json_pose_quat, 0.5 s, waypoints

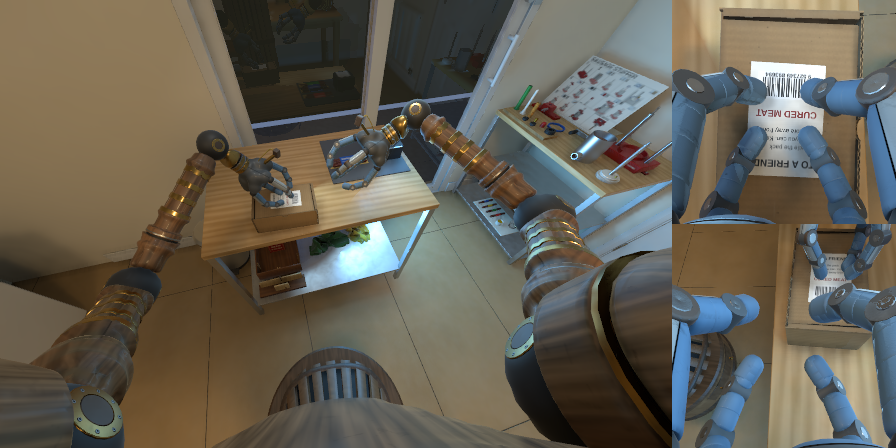R 681 -96 236, -17 81 -56, 73 -28 -63, 64, tips 0 -42 179, 41 0 178, 0 42 179, -42 0 179. L 731 102 121, 6 -56 -83, -66 -65 39, 49, tips 0 33 179, 33 0 179, 1 -35 180, -33 0 179. Base. Camera 109 -10 757, 58 -8 -81, -13 -99 0
{"right": {"position": [0.681, -0.096, 0.236], "rotation": [0.455, -0.791, -0.391, -0.119], "gripper": 0.064, "thumb": [0.000, -0.042, 0.179], "index": [0.041, 0.000, 0.178], "middle": [0.000, 0.042, 0.179], "ring": [-0.042, 0.000, 0.179]}, "left": {"position": [0.731, 0.102, 0.121], "rotation": [0.265, 0.898, -0.327, 0.130], "gripper": 0.049, "thumb": [0.000, 0.033, 0.179], "index": [0.033, 0.000, 0.179], "middle": [0.001, -0.035, 0.180], "ring": [-0.033, 0.000, 0.179]}, "base": [0.000, 0.000, 0.000]}

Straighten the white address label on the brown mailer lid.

{"right": {"rotation": [0.455, -0.791, -0.392, -0.117], "index": [0.042, 0.000, 0.178]}, "left": {"position": [0.731, 0.088, 0.116], "rotation": [0.272, 0.896, -0.327, 0.126], "gripper": 0.056, "thumb": [0.000, 0.032, 0.178], "middle": [-0.003, -0.044, 0.183]}}
